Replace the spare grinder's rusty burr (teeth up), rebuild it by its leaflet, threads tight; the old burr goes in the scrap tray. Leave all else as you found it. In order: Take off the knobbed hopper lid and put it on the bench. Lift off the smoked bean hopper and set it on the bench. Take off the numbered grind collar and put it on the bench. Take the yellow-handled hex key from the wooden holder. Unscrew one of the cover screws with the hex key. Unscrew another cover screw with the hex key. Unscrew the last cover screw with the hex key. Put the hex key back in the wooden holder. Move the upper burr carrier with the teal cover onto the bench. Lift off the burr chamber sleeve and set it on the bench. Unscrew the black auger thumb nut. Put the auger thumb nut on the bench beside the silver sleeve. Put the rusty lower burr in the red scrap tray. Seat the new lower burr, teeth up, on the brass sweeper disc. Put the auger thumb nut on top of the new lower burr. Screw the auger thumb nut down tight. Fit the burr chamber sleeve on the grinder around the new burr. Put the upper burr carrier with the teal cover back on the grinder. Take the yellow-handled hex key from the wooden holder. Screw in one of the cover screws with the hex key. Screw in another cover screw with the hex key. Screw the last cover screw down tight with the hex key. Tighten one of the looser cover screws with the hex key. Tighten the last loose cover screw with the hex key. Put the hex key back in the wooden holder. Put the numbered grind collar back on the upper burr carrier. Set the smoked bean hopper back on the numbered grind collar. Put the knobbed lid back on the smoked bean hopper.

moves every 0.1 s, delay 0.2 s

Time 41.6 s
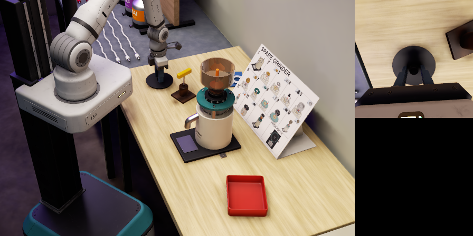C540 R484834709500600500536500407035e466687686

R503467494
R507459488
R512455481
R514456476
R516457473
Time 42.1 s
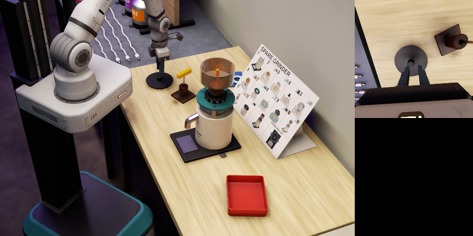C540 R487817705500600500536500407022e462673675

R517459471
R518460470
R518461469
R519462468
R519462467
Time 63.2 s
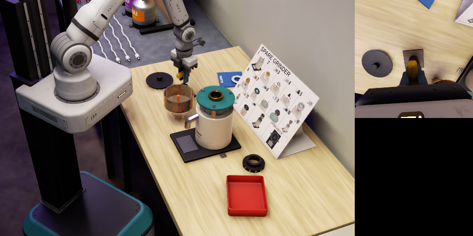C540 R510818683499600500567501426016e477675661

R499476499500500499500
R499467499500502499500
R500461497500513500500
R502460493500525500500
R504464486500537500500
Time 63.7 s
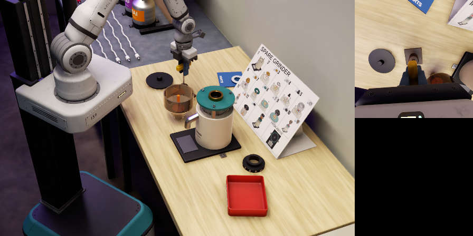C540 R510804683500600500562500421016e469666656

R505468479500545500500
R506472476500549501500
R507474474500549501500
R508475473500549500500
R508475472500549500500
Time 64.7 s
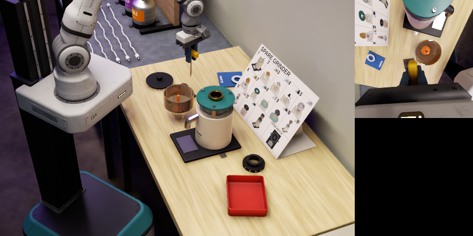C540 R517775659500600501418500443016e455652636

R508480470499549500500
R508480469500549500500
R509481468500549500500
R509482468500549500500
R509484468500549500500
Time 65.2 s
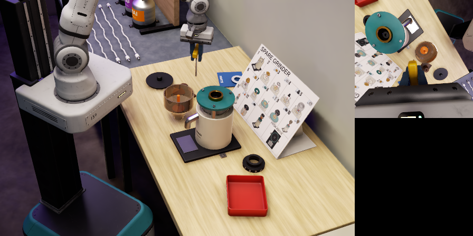C540 R521764642500600500405500531016e450649628

R509487467500549500500
R509493468499546500500
R506505478499534500500
R503516489500521500500
R500517496500511500500
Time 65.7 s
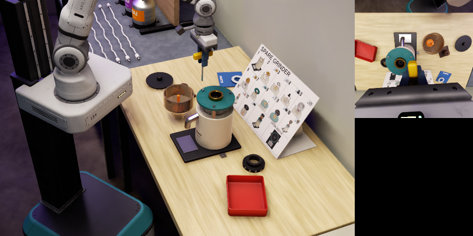C540 R527759625500600500466500594016e449649622

R500512499
R500506500
R500502501
hold
hold
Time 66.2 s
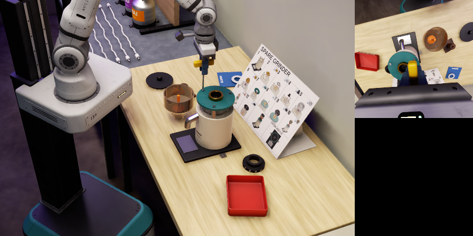C540 R527764624500600500476500597016e453650622

hold
R500501501
R501502501
R501504501
R500506500
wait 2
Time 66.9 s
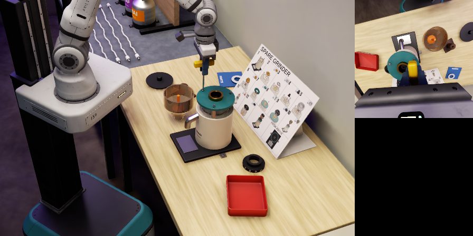C540 R527765624500600500476500597016e454650622

hold
R500502500500477500500
R500502500500454500500
R500502500500444500500
R500502500500443500500
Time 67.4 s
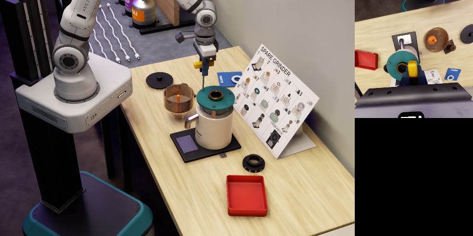C540 R527766624500600500464500593016e454650622

R500502500500443500500
R500500500499444500500
R500500500499444500500
R501500500500443500500
R501500500500443500500
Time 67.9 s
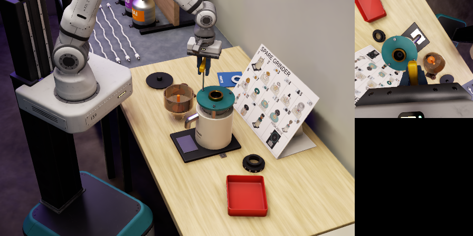C540 R527766624500600500400500506016e454650622

R501500500500444500500
R501500500500444499500
R501500500500444499500
R501500500500444499500
R501500500500443499500
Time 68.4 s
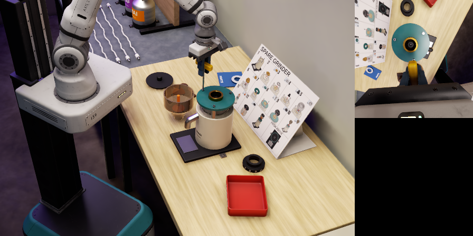C540 R527766624499600500436500423016e454651622

R501500500500443499500
R501500501500444499500
R501500501500444499500
R501500501500444499500
R501501501500444500500
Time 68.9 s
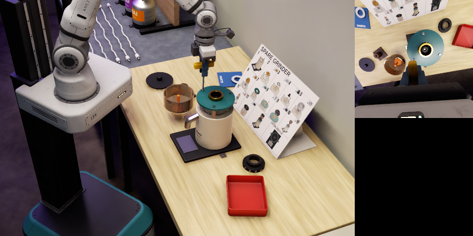C540 R527766624499600500534500406016e454651622

R501501501500444500500
R501501501501443499500
R500501501501443499500
R500501501501444500500
R500501501500444500500
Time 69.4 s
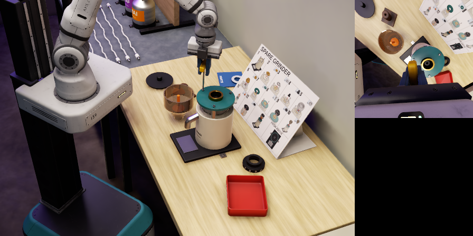C540 R527766624499600499598501482016e454651622

R500501501500444500500
R500501501501444500500
R500501501501443500500
R500501501501447500500
R500501501500467500500
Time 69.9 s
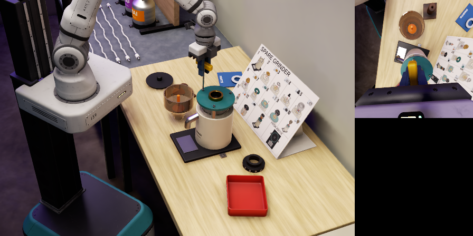C540 R527766624500600499565501576016e454651622

R500501501500488500500
hold
R500501500
R500500500
R500497500
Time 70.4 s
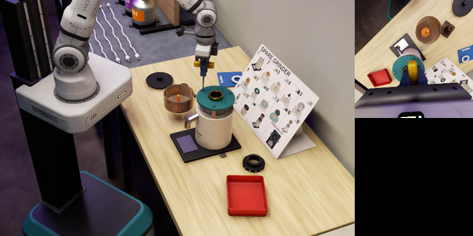C540 R527766624500600499520501598016e454651622

R500494500501504500500
R499495500501523500500
R499498500500543500500
R500500500500553500500
R500500500500555500500
R500499500500555500500
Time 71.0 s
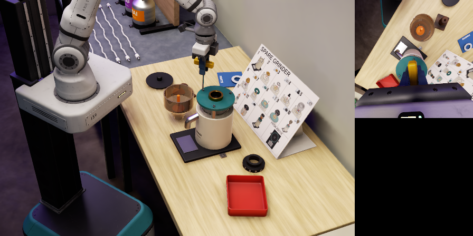C540 R527765624500600500550500586016e453650622

R500499500500555500500
R500500500500555500500
R500500500500555500500
R500500500500556500500
R500500500500556500500
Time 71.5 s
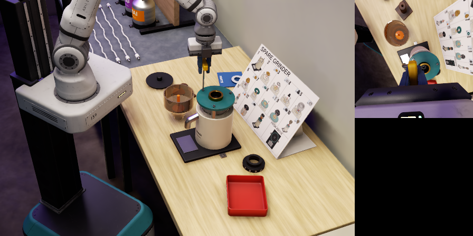C540 R527765624500600500600500503016e453650622

R499500500500555500500
R499500500500555500500
R500499500501555500500
R500499500501555500500
R500500500500555500500
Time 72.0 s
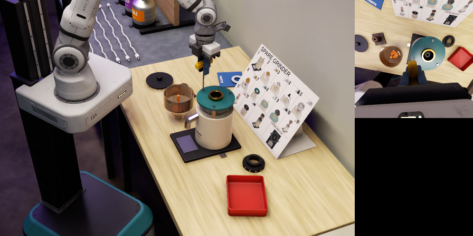C540 R527765624500600500554500416016e453650622

R500500500500556500500
R500500500500556500500
R500500500500555500500
R500500500500555500500
R500499500500555500500
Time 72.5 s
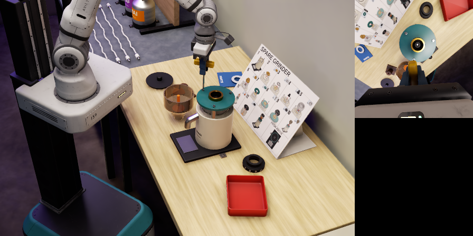C540 R527765624500600500456500410016e453650622

R500499500500555499500
R500500500500555499500
R499500500501556500500
R499500500501556500500
R500499500500555500500
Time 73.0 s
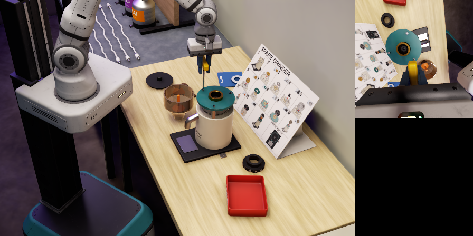C540 R527765624500600500400500500016e453650622

R500500501500551500500
R500503501500533500500
R500506500500509500500
R500504500500479500500
R500501500500457500500
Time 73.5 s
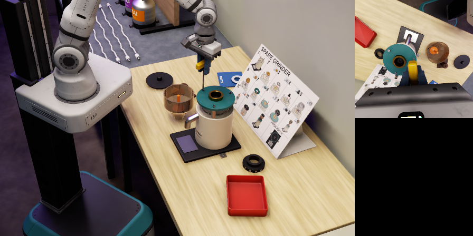C540 R527765624500600500430500571016e453650622

R500500500500447500500
R500500500500445500500
R500500500500445500500
R500500500500445500500
R500500500500444500500
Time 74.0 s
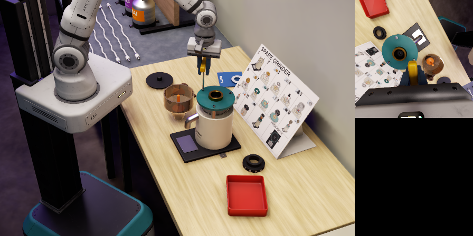C540 R527766624500600500400500508016e454650622

R500500500500444500500
R500500500500445500500
R500500500500445500500
R500500500500445500500
R500500500500445499500
